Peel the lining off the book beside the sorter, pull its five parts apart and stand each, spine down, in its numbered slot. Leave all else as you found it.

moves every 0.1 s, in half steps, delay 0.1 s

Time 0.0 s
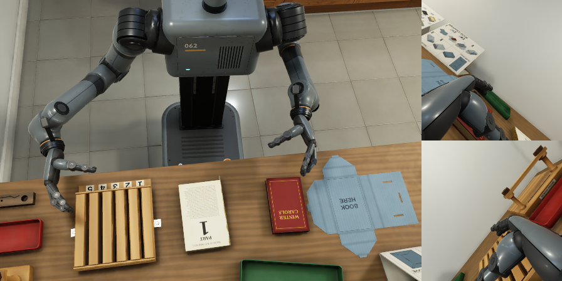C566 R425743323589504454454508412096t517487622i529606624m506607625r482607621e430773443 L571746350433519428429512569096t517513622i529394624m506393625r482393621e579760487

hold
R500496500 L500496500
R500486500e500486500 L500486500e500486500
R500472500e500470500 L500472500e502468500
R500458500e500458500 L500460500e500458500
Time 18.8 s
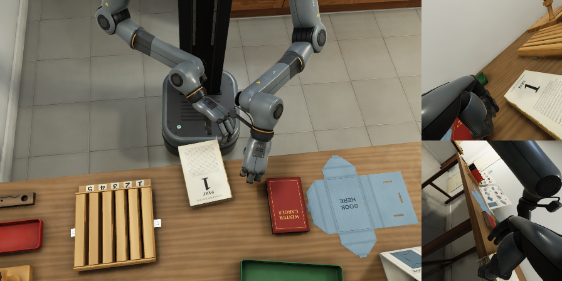C566 R523767377513586450580461454050t517508624i526574625m506575625r485575621e431742471 L541758342492598484511517598000t524456581i523455623m506456575r487460567e593732449

R502500510489494513500t500510499i500494499m500496499 L521496559492494508500i500499500
R500500508489496513500t500501500i500501500m500499500 L519498557492494508500
R500500510489496513500t500503500i500499500m500499500 L515500559492494506500i500499501
R500498510489494513500t500501500i500503500m500502500 L515500559492494506500
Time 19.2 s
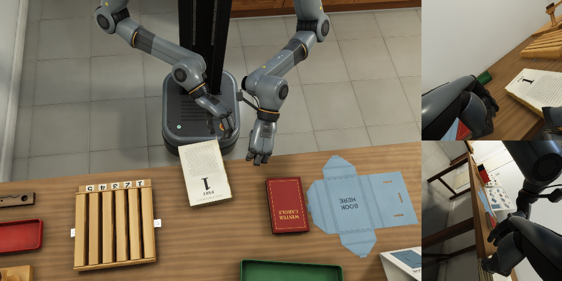C566 R523767379506582443585466461034t517520623i526570624m506572624r485574621e431742472 L546757354488596476505524597000t524456580i523454623m506456575r487460567e599735464

R500500510489494513500t500501500i500501500m500501500 L515500559490494506500
R502500510489494513500 L511504561490492506500
R502500510489494515500 L505508562492492508500
R500498510489494513500 L503510562492494508500
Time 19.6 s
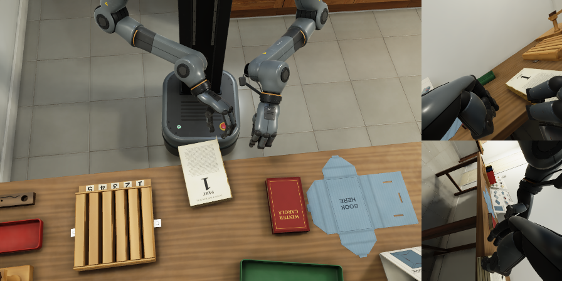C566 R522767381501578437590472467036t517521624i526573624m506573624r485574621e430742472 L549757367486594469499532595000t524456580i524453624m506456575r487460567e600738481

R500498510489494513500 L503510560490494508500e492498584
R500500510489494513500 L503510560490494506500
R500500508489494513500 L503510562490494506500
R500500510491494514500 L503508562490494508500
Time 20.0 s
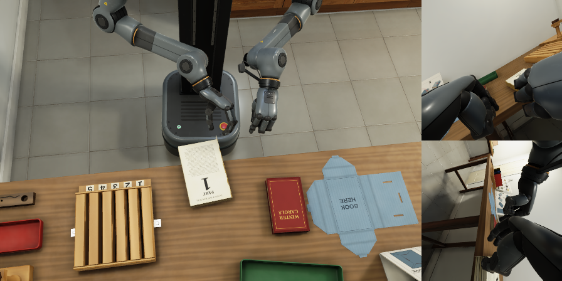C566 R522766383496572431594479473036t517520624i526573624m506573624r485574621e429741472 L549759380483591461493538592000t524456580i524453624m506456575r487460567e598738499

R500500510489494515500 L503508562490494508500
R499500512485492519500 L505510566490492508500
R501500516481490523500 L505512566490492508500
R499500516483492523500 L502508544e459476564
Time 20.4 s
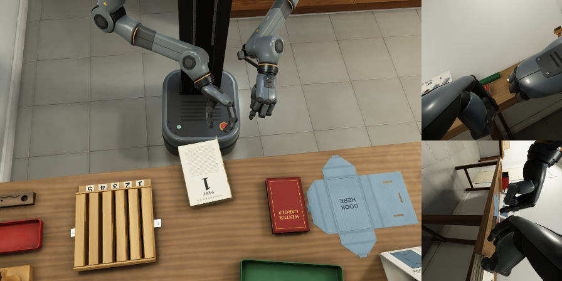C566 R522766385491565424597489479036t517520624i526573624m506573624r485574621e428741472 L550761393480586453486545588000t524456580i523453624m506456575r487460567e589735520

R499502514487492519500 L499504518498498502500e487490523
R500502504492496510500
L502502496500500500500
R500500500500500500500
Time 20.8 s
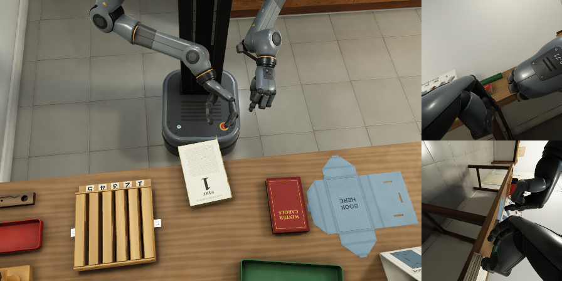C566 R522766387488555417599500485036t517520624i526573624m506573624r485574621e427740472 L550762399480584450483547587000t524456580i523453624m506456575r487460567e584732528

hold
R500500500
R500508492
R503518482 L500500500
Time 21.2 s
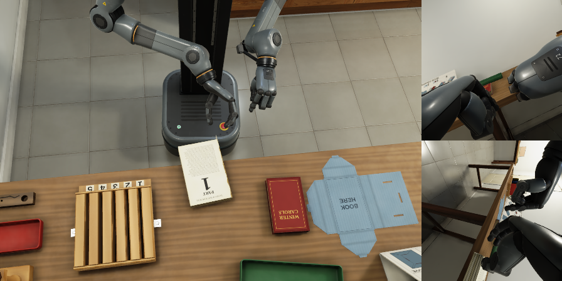C566 R522766387488555417599500485036t517520624i526573624m506573624r485574621e427740472 L550762399480584450484547587000t524456580i523453624m506456575r487460567e584732528

R503524476502502500500
R501526476
R501526478
R501524480
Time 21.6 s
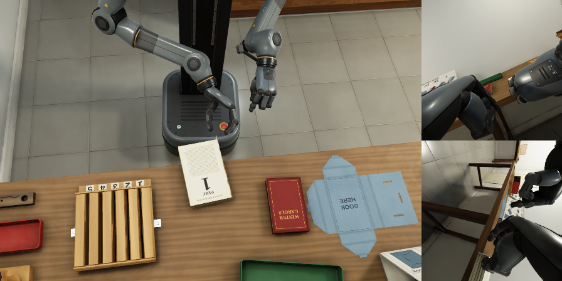C566 R522770383487556418599500484036t517520624i526573624m506573624r485574621e429741470 L550762399480584450484547587000t524456580i523453624m506456575r487460567e584732528

R501514488502500500500
hold
R500500500500500500500
R500500500t500502500i500498500m500498500r500497500
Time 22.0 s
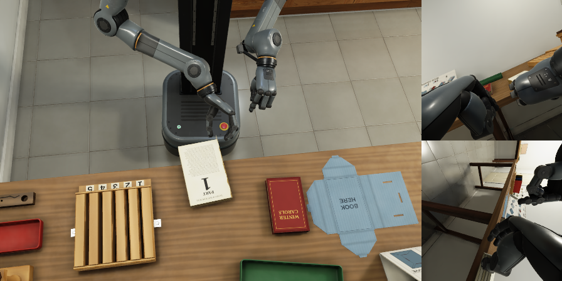C566 R522774380487556418599500484036t517520624i526573624m506573624r485574621e430741469 L550762399480584450484547587000t524456580i523453624m506456575r487460567e584732528

Rt500505500i500496500m500495500r500495500
Ri500496500r500495500
Rt500505500i500496500m500495500r500495500
Rt500504500i500496500m500495500r500495500
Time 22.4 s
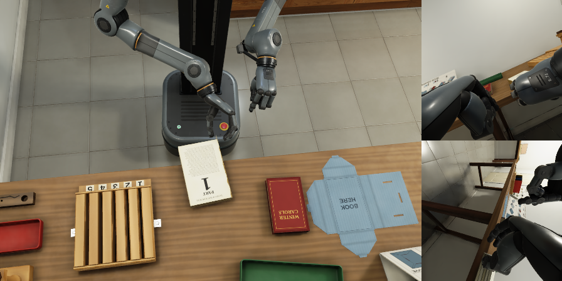C566 R522774380487556418599500484029t517524624i526570624m506569624r485570621e430741469 L550762399480584450484547587000t524456580i523453624m506456575r487460567e584732528

Rt500504500i500496500m500495500r500495500
Rt500504500i500496500m500495500r500495500
Rt500504500i500496500m500495500r500495500
Rt500504500i500496500m500495500r500495500
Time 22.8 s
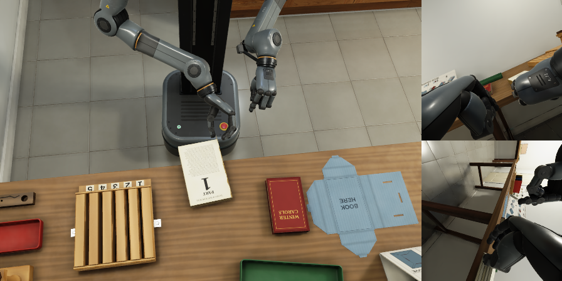C566 R522774380487556418599500484019t517529624i525565624m506563625r486564621e430741469 L550762399480584450484547587000t524456580i523453624m506456575r487460567e584732528

Rt500505500i500496500m500495500r500495500
Rt500505500i500495500m500495500r500494500
Rt500505500i500495500m500495500r500494500
Rt500505500i500495500m500495500r501494500
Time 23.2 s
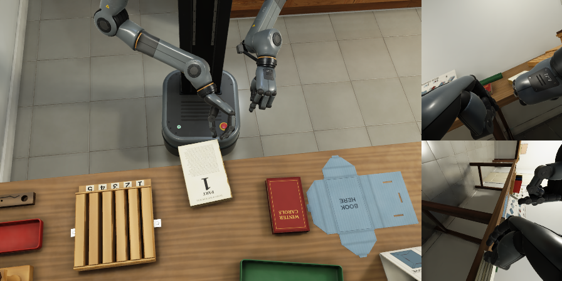C566 R522774380487556418599500484008t517534624i525560625m506557625r486558621e430741469 L550762399480584450484547587000t524456580i523453624m506456575r487460567e584732528

Rt500505500i500495500m500495500r501494500
Rt500505500i500495500m500495500r501494500
Rt500505500i499495500m500495500
Rt500505500i499495500m500496500
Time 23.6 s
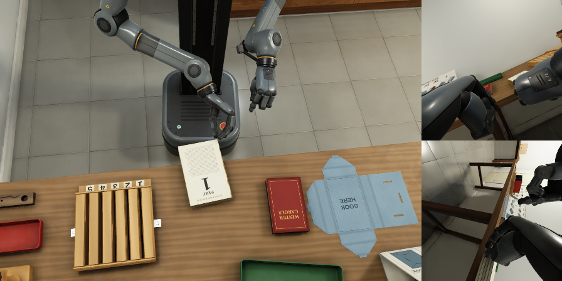C566 R522774380487556418599500484000t517539624i524554625m506552625r487550621e430741469 L550762399480584450484547587000t524456580i523453624m506456575r487460567e584732528

Rt500507499i499494499
Rt501515495i499491497m500494497
Rt504529487i499484493m500489494
Rt506540478i498478489m500486492
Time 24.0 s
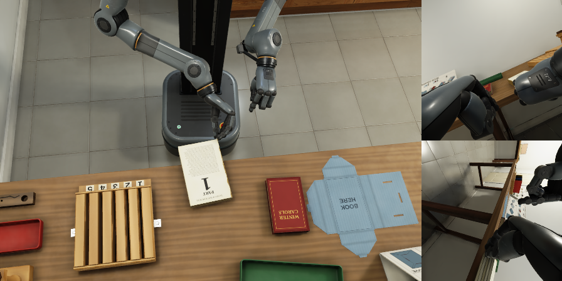C566 R522774380487556418599500484000t516541625i524550625m506550626r487548621e430741469 L550762399480584450484547587000t524456580i523453624m506456575r487460567e584732528

hold
hold
R504494496504502494500
R510488492511506487500
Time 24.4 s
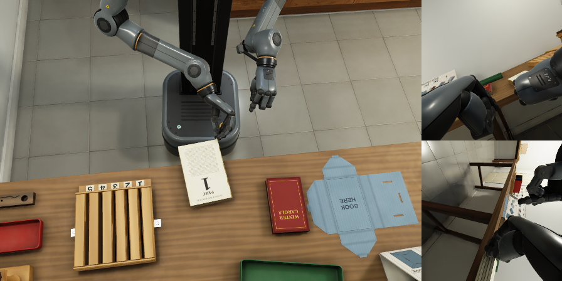C566 R522774380487556418599500484000t515542624i523547624m506550626r487548621e430741469 L550762399480584450484547587000t524456580i523453624m506456575r487460567e584732528

R517482487517508479500
R519478483521508473500
R519478481523510471500
R519478483523510471500
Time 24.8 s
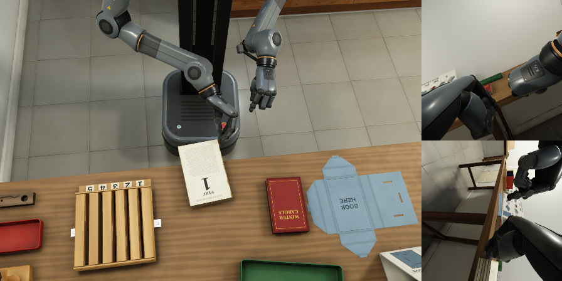C566 R526771378492567426597488479000t515542624i523547624m506550626r487548621e433742466 L550762399480584450484547587000t524456580i523453624m506456575r487460567e584732528

R519476483523510471500
R519476483523510471500
R521476483521508473500
R523472479521508473500
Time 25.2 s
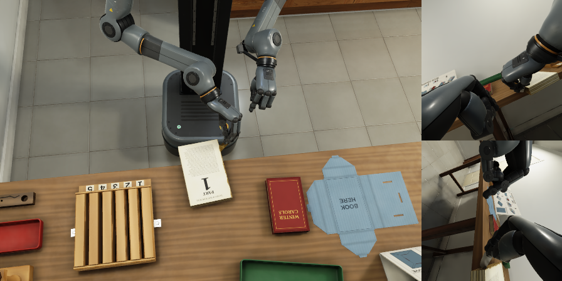C566 R530767374502579439591473468000t515543624i524547624m506550626r487548621e436742463 L550762399480584450484547587000t524456580i523453624m506456575r487460567e584732528

R528456469519508477500
R536438462515508481500
R540424456513506483500
R542420454513506483500
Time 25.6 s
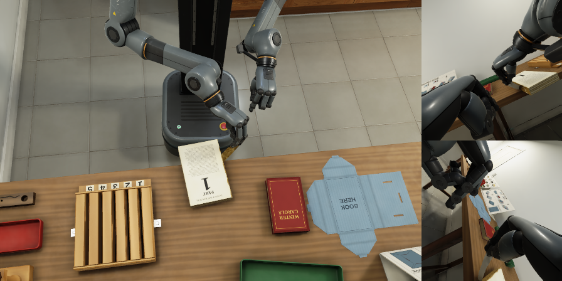C566 R537758369514586450583463458000t514543624i524548624m506551626r487548621e442741456 L550762399480584450484547587000t524456580i523453624m506456575r487460567e584732528

R542420454513506485500e533472430
R542420454513506485500e524460421
R542420454513504485500e522454423
R542420454513504483500e522448425
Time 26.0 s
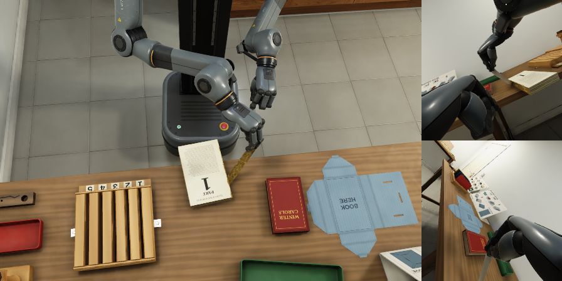C566 R546741359522588458576458451000t514544624i524547624m506551626r487548621e449735441 L550762399480584450484547587000t524456580i523453624m506456575r487460567e584732528

R542420454511506485500e518440425
R540420454511506485500e523440435
R534430462511504487500e519444447
R528446469509504488500e514452459
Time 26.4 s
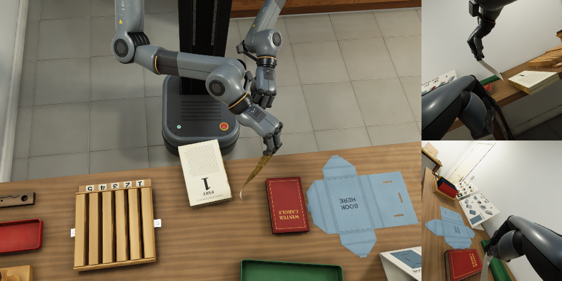C566 R556724349531589466569454444000t514545623i524547624m506552627r487548621e454723426 L550762399480584450484547587000t524456580i523453624m506456575r487460567e584732528

R515470483
R504490494
hold
hold
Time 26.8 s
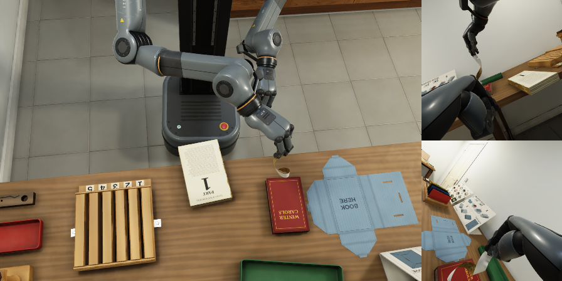C566 R560717345534589469566454441000t514545623i523547624m506552627r487548621e456716420 L550762399480584450484547587000t524456580i523453624m506456575r487460567e584732528

hold
hold
hold
hold
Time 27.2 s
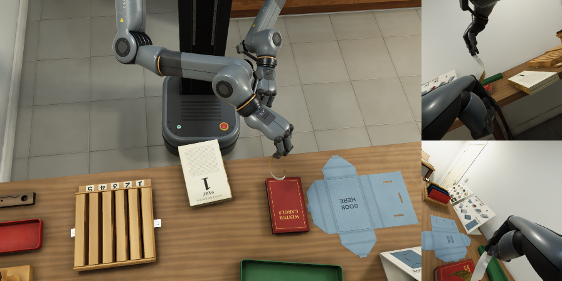C566 R560717345534588468566453441000t514545623i523547624m506552627r487548621e456716420 L550762399480584450484547587000t524456580i523453624m506456575r487460567e584732528

hold
hold
hold
hold
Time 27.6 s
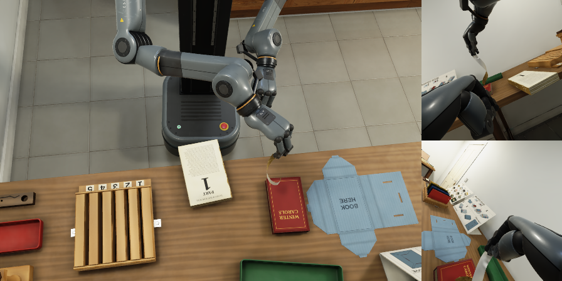C566 R560717345534588468566453441000t514545623i523547624m506552627r487548621e456716420 L550762399480584450484547587000t524456580i523453624m506456575r487460567e584732528

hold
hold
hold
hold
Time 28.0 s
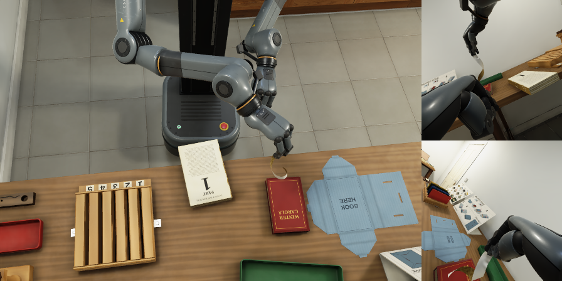C566 R560717345534588468566453441000t514545623i523547624m506552627r487548621e456716420 L550762399480584450484547587000t524456580i523453624m506456575r487460567e584732528

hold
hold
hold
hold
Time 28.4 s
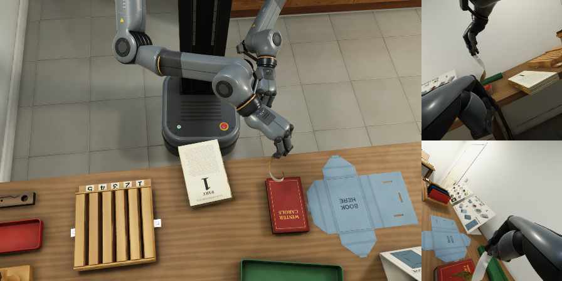C566 R560717345534588468566453441000t514545623i523547624m506552627r487548621e456716420 L550762399480584450484547587000t524456580i523453624m506456575r487460567e584732528

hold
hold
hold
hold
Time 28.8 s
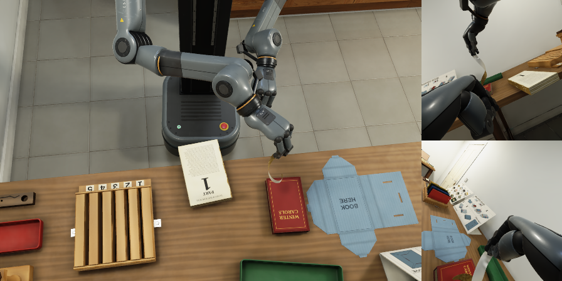C566 R560717345534588468566453441000t514545623i523547624m506552627r487548621e456716420 L550762399480584450484547587000t524456580i523453624m506456575r487460567e584732528

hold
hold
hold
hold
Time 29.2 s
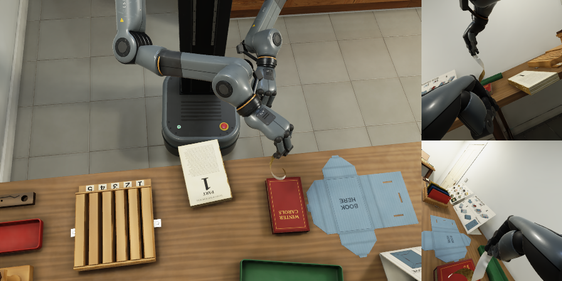C566 R560717345534588468566453441000t514545623i523547624m506552627r487548621e456716420 L550762399480584450484547587000t524456580i523453624m506456575r487460567e584732528

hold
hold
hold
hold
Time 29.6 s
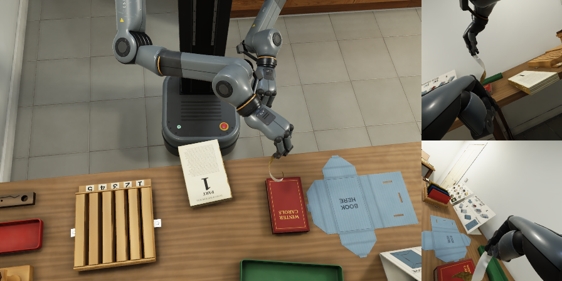C566 R560717345534588468566453441000t514545623i523547624m506552627r487548621e456716420 L550762399480584450484547587000t524456580i523453624m506456575r487460567e584732528

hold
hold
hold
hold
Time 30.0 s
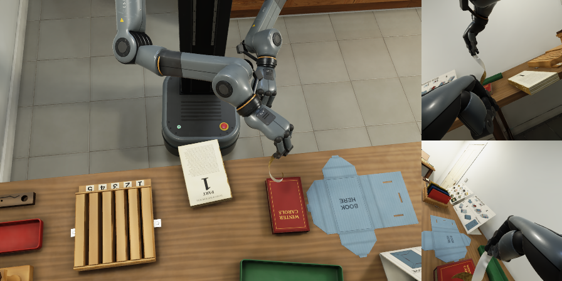C566 R560717345534588468566453441000t514545623i523547624m506552627r487548621e456716420 L550762399480584450484547587000t524456580i523453624m506456575r487460567e584732528

R487502479
R472506455
R457512432
R448514419
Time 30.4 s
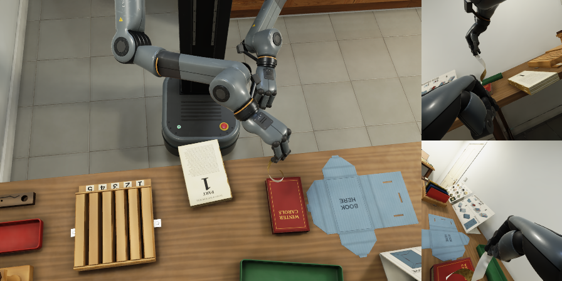C566 R557717341534588468566453441000t514545623i523547624m506552627r487548621e455715419 L550762399480584450484547587000t524456580i523453624m506456575r487460567e584732528

R446514413500502498500
R446512413
R448514415
R446514413
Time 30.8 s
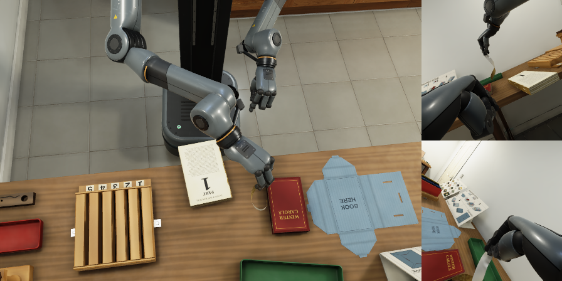C566 R546720323535588469565453440000t514545623i523547624m506552627r487548621e452708415 L550762399480584450484547587000t524456580i523453624m506456575r487460567e584732528

R446516415
R448520423
R454542454500502500500
R457568484
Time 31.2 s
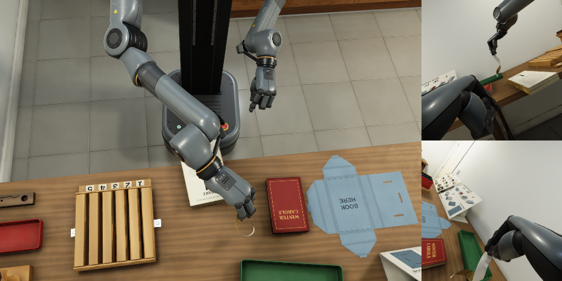C566 R535724305535588469565453441000t514545623i523547624m506552627r487548621e455698410 L550762399480584450484547587000t524456580i523453624m506456575r487460567e584732528

R460586504
R459590512498498500500
R461594516498492498500
R461594514496490496500
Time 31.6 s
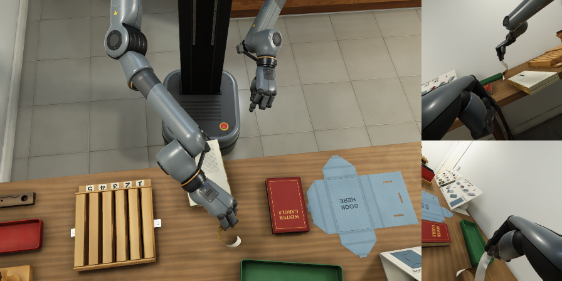C566 R526741304535588468565453441000t514546623i523547624m506552627r487548621e453703412 L550762399480584450484547587000t524456580i523453624m506456575r487460567e584732528

R461594514496488496500
R459592514496488498500
R467576514
R475560513t509534481i499482490m500485491
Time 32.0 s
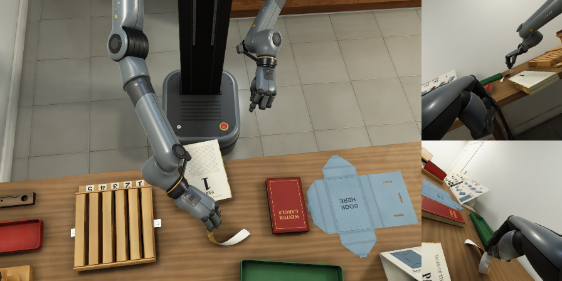C566 R517761307540586469568449447000t513546623i523547624m506553627r487548621e456707414 L550762399480584450484547587000t524456580i523453624m506456575r487460567e584732528

R486532507500498500500t506522489i500494497m500494496r499506501
R496510502t504494499i501512502m500508498r498518502
Rt502477501i502524501m500519499r498520500
Rt502475502i502522500m500516498r498518499
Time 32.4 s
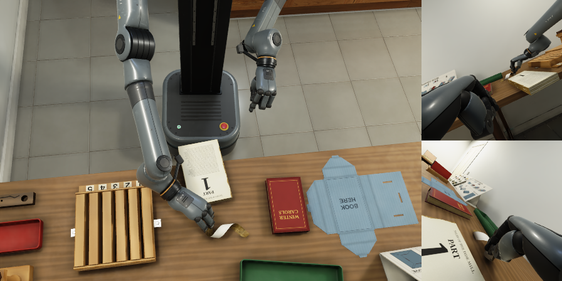C566 R514769309542586469568448449000t514547622i524551625m506556627r487554622e460705413 L550762399480584450484547587000t524456580i523453624m506456575r487460567e584732528

Rt502477501m500514498
R498498500t501489500i501507500m500505499r499506499
Rt501496500
Ri500501500
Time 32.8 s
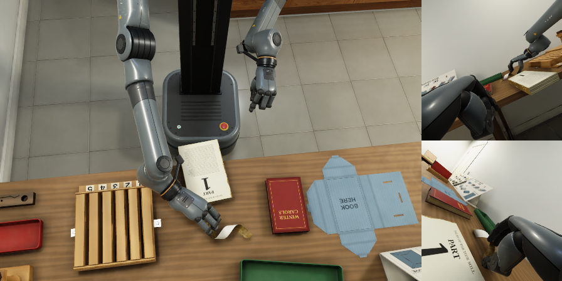C566 R514769309541586469569448449036t517521623i526572625m506573624r485572621e460705413 L550762399480584450484547587000t524456580i523453624m506456575r487460567e584732528

hold
hold
hold
R498496500
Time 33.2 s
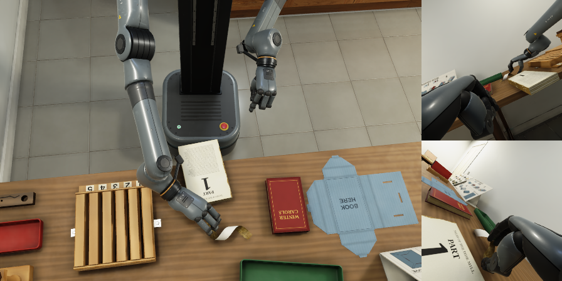C566 R514769309541586469569449449037t517520624i526573625m506574625r485573621e460706413 L550762399480584450484547587000t524456580i523453624m506456575r487460567e584732528

R492478502
R486458505
R481442517498498500500e415528524
R479432529494494498500e407518525
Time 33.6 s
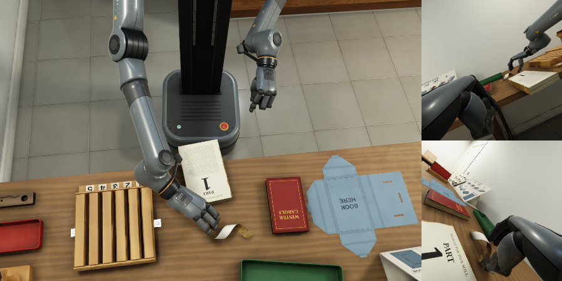C566 R513765309541586469569449449037t517520624i526573625m506573625r485573621e452710416 L550762399480584450484547587000t524456580i523453624m506456575r487460567e584732528

R481446551488486497500e414524536
R486472571482478497500e430536549
R490490586478472495500e443542557 L494500492
R490494588476470495500e453540558 L485502477
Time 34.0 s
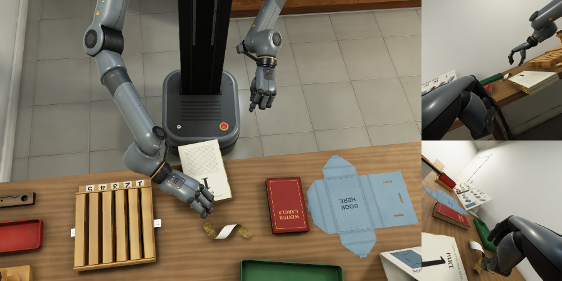C566 R509754319545583466573444459037t517520624i526573625m506573625r485573621e434715424 L550762399480584450484547587000t524456580i523453624m506456575r487460567e584732528

R490496588476470495500e461536558 L476504463498498500500
R490498586476470495500e469534557 L470506454
R490498586476468495500e473530555 L466506448500498500500
R490498588476468495500e477526551 L467506446500498500500
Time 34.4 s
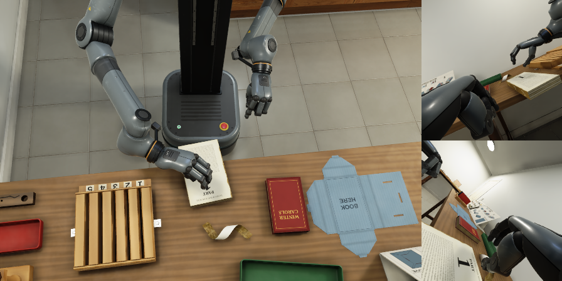C566 R507753338555575463576437486037t517520624i526573625m506573625r485573621e424723436 L546762392480584449483548586000t524456580i523453624m506456575r487460567e581737521

R488500582476470497500e478518549 L467506446
R483504571478474501500 L466504448500498500500e489522439
R471514555483482513500 L464504448e499520434
R460528532489490525500 L464506448498498500500e507516430
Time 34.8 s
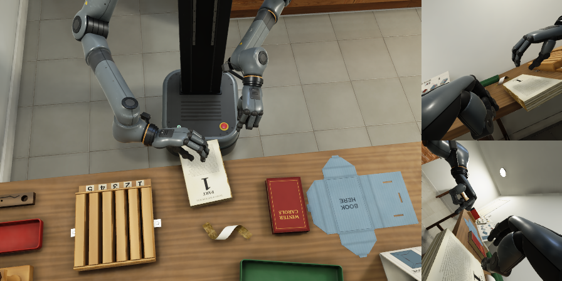C566 R504753355563568463576436512037t517520624i526573625m506573625r485573621e419727447 L538764380481584449482548586000t524456580i523453624m506456575r487460567e577743508

R457534516493496530500 L470506452498498500500e505510438
R463530510493498526500 L476506461e505506448
R476518507495500518500 L483502475500498502500e504504464
hold
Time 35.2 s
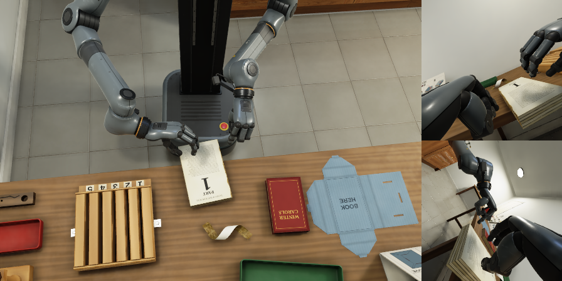C566 R495759360551576460586453520037t517520624i526573625m506573625r485573621e412724451 L532765370482584448481548585000t524456580i523453624m506456575r487460567e578745494

L500498500500500500500
hold
hold
R502502498 L500502500
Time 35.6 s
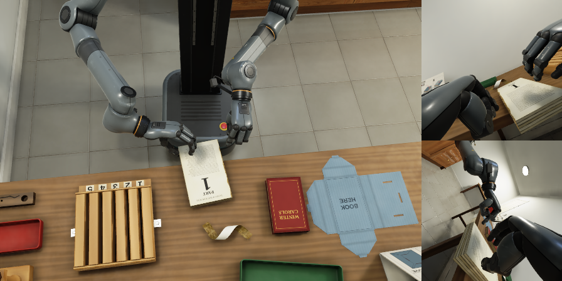C566 R494760361548578460587456520037t517520624i526573625m506573625r485573621e411723451 L531765369482584448480548585000t524456580i523453624m506456575r487460567e578745492

R506504500500500498500 L500504500
R510504502 L500506500
R512504503500498498500 L500506500
R510504500500498498500 L498506500
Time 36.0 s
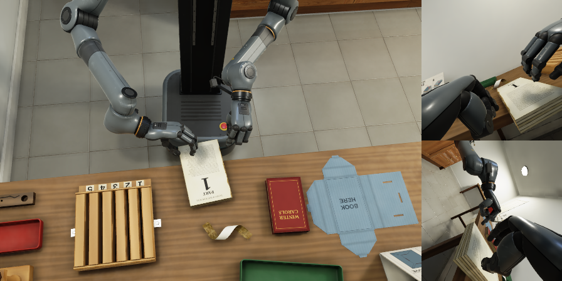C566 R495761361549577460587455520037t517520624i526573625m506573625r485573621e411724451 L531766369482584448480548585000t524456580i523453624m506456575r487460567e578746492

R508508500 L496508500
R508508500500500498500 L496510500
R506508502 L498510500
R504510502 L498508500500498500500
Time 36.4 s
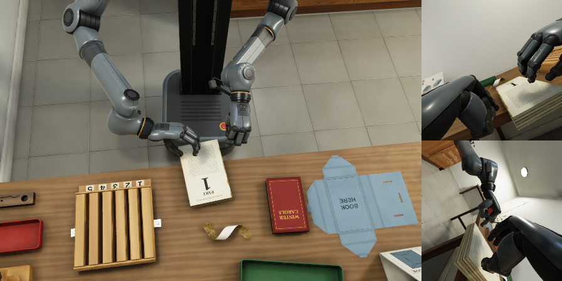C566 R497762361550577460586454521037t517520624i526573625m506573625r485573621e413725450 L530768369482584448480548585000t524456580i523453624m506456575r487460567e577746493

R504512500 L498506500
R504512500 L498506498
R502510500 L500504498
R500500500 L500498500
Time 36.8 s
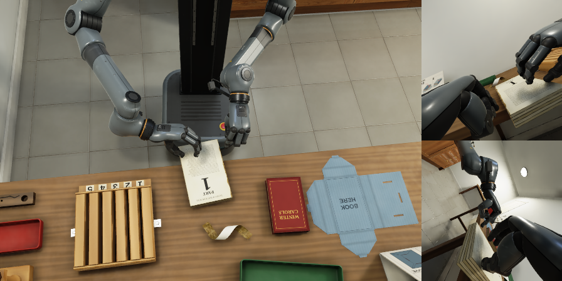C566 R498764361551576460586454521036t516521623i526573625m506573625r485573621e414726450 L530769369482584448479548585000t524456580i523453624m506456575r487460567e576746493

R500498500
hold
hold
hold
